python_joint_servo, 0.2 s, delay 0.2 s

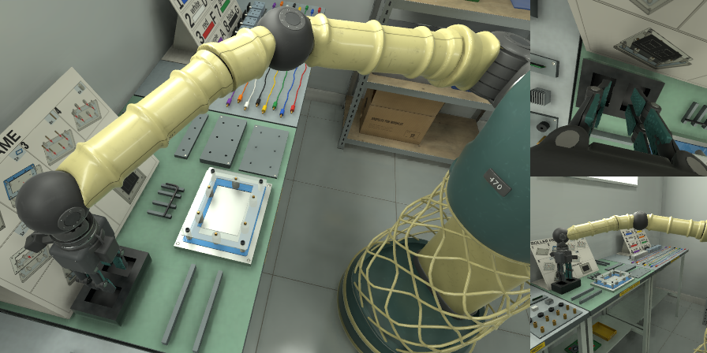R joints 100 15 67 51 111 81 -115, 996 -105 936, -1 0 -100, -54 -84 0, 36. Torso joints 605. Base. Camera 843 234 1568, -26 -57 -77, -94 34 6
arm.servo_j([1.746, 0.270, 1.177, 0.886, 1.931, 1.421, -2.015])
arm.gripper.move(0.036)
torso.move(0.605)
base.move(0.000, 0.000, 0.000)

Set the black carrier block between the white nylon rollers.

arm.servo_j([1.735, 0.270, 1.175, 0.891, 1.927, 1.408, -2.009])
